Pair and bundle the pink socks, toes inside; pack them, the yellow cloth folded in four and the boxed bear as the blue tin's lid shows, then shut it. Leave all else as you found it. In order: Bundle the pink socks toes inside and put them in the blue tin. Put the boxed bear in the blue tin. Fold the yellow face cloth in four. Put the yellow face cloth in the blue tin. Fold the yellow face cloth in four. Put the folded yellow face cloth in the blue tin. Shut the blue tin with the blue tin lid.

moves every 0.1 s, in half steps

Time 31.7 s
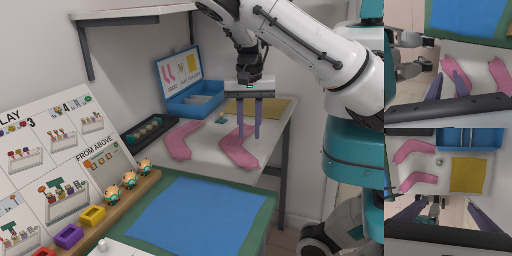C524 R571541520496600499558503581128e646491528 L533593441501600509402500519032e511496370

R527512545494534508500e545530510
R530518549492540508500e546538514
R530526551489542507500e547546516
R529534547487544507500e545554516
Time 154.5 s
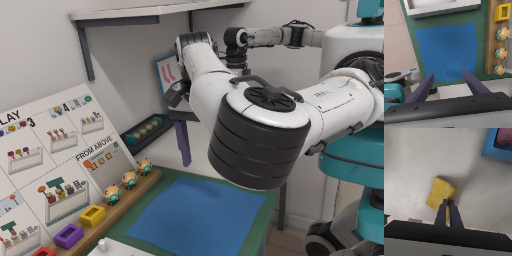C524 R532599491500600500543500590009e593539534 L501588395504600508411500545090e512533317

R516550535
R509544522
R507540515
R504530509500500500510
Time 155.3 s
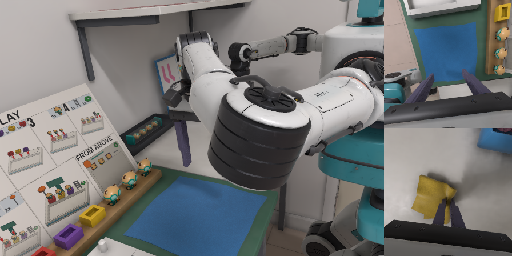C524 R535611499500600500543500590021e600545538 L501588395504600508411500545090e512533317

R505502511
R504484509
R503446503
R498426490503502505507
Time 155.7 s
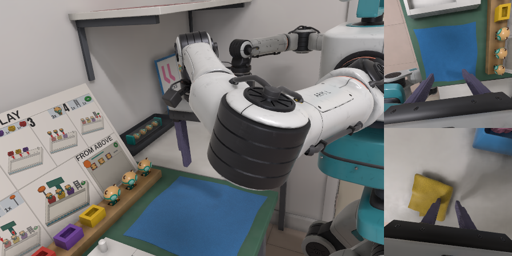C524 R536606501499600500543500590046e602542539 L501588395504600507411500545090e512533317

R491444469510500518500
R486472458515500527506
R483486453515500529500
R483492453512500526505
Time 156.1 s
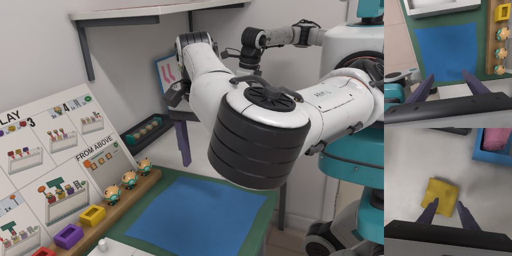C524 R534597493482598509543499590059e600538538 L501588395504600507411500545090e512533317

R486492458509500522500
R488494468506500519500
R494496483
hold
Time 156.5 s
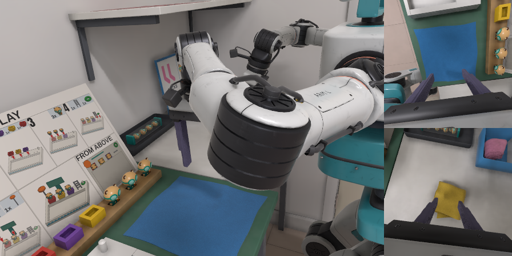C524 R531596486469594515543500590064e597537536 L501588395504600507411500545090e512532317

hold
R498524499503510503500
R493546497504522507500
R493550497504524507500e478516487
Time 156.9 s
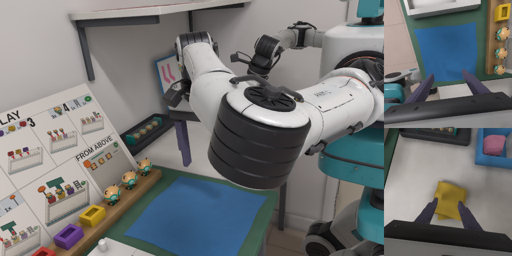C524 R531601486468593519550500586064e595539535 L501588395504600508411500545090e512533317

R494542499503522505500e478514487
R496532499503518505500
R498528499503514503500
R498524499503512503500
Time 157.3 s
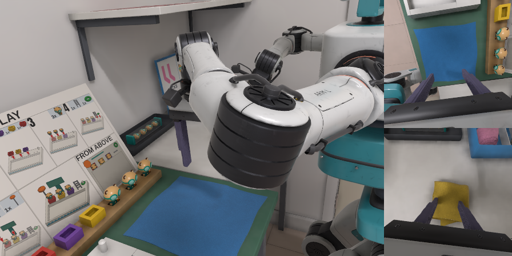C524 R530609485468591525562500578064e591543532 L501588395504600508411500545090e512532317

R496518499502510501500
R498512499
R498506499500500500490
R498506499498500500490
R497506497498500500490
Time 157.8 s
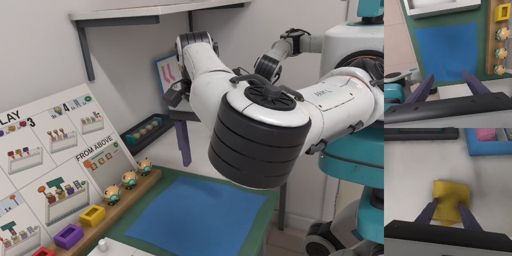C524 R529611485468591528566500575064e589544531 L501588395504600508411500545090e512532317

hold
R497506497
R497506497
hold
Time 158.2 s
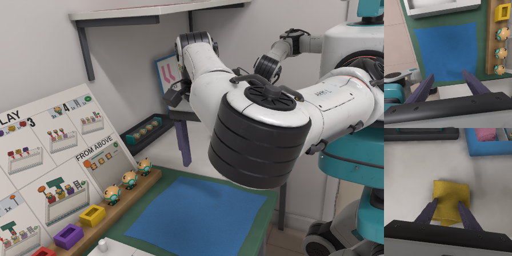C524 R529611485468590528566500575064e588544530 L501588395504600508411500545090e512532317

R499504496
R500504498498498500490
R500506498498498500490
R500506500500500500490
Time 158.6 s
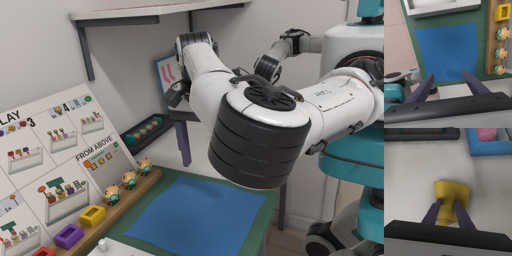C524 R528611484468590528565500576045e588544530 L501588395504600508411500545090e512532317

R500506500500500498490
R500506500498500499490
R500504500498500500490
R500506500500500500490
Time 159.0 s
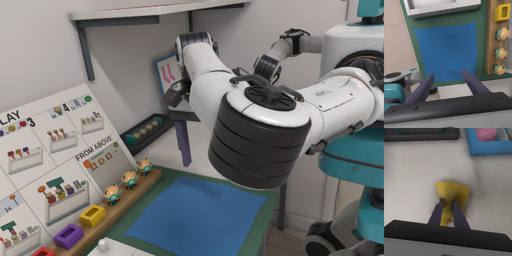C524 R528611484468590528566500575027e588544530 L501588395504600508411500545090e512532317

R500506500500498498490
R500506500498498499490
R500506500498500500490
R502506500500500500491
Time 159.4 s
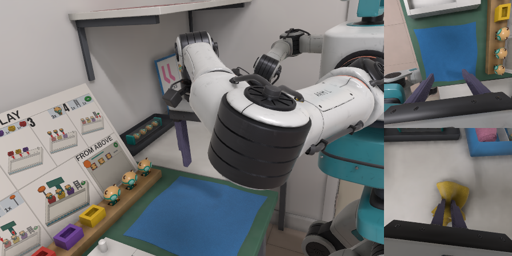C524 R528610484468590528566500575018e588544530 L501588395504600508411500545090e512532317

R502508500500500498491
R500508500500500498491
hold
R500500502
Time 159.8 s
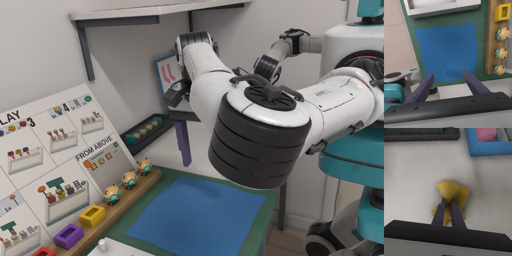C524 R528610484468590529566500575017e588544530 L501588395504600508411500545090e512532317

R501462506
R497422515
R475412534500500502500
R453426554503500503500
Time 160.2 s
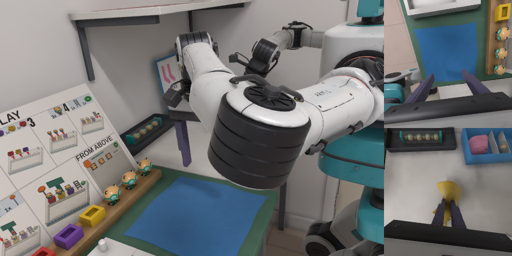C524 R526597488468590528566500575016e590537531 L501588395504600508411500545090e512532317

R455444574503500505500
R471456589505500505500
R498470599506500507500
R519482602506500507500
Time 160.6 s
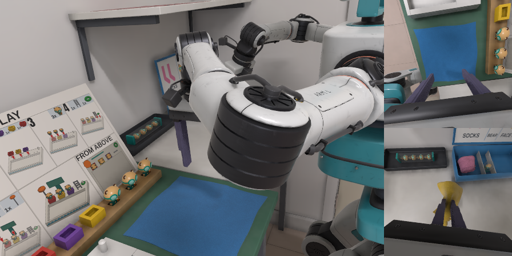C524 R520587507465588531566500575016e599533537 L501588395504600508411500545090e512532317

R532490603506500507500
R534492603505500505500
R534494603505500505500
R534494603505500505500
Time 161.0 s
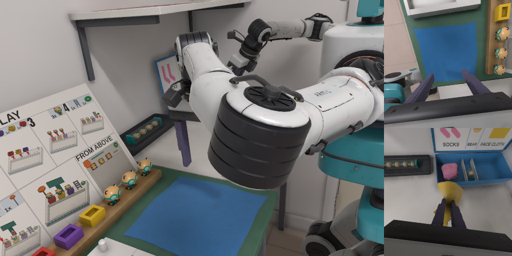C524 R527585530461585534565500576016e619534545 L501588395504600508411500545090e512532317

R534492603505500505500
R534492603505500505500
R534492603505500505500
R532492603505502505500
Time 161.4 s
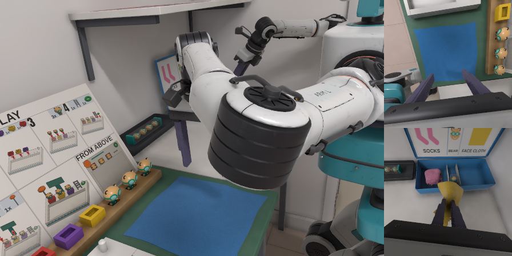C524 R535584552457583537565500576016e636537547 L501588395504600508411500545090e512532317

R530494604505502505500
R524494603505500505500
R506492605505500505500
R485492604505500505500
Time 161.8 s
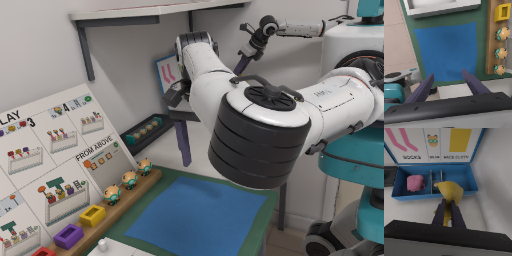C524 R540582576455580539565500576016e644538547 L501588395504600508411500545090e512532317

R460496595
R442498585
R433498573e421494498
R432498563e418494492
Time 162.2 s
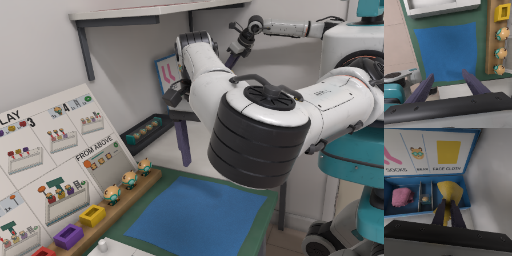C524 R529582595454579540565500576016e631538547 L501588395504600507411500545090e512532317

R440496553e422496489
R450498540e433498487
R460498532
R469498526
